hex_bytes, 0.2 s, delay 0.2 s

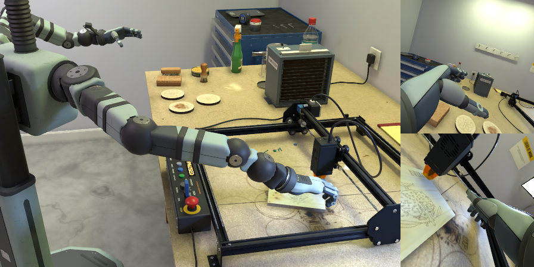R 290 660 855, 35 94 4, 93 -35 5, 0, tips 54 80 67, 20 68 88, 4 71 93, -11 66 89. L -285 456 1679, 75 20 -63, -66 33 -68, 81, tips 13 10 103, 18 -89 104, 3 -89 105, -11 -90 102. Camera 696, 0 47 88, 100 0 0

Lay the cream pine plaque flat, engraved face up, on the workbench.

7FF7C191C7D975D96BFFF8008008008008008008008008008008008007FD7FC802800800800000800800800800800800800800800800800800
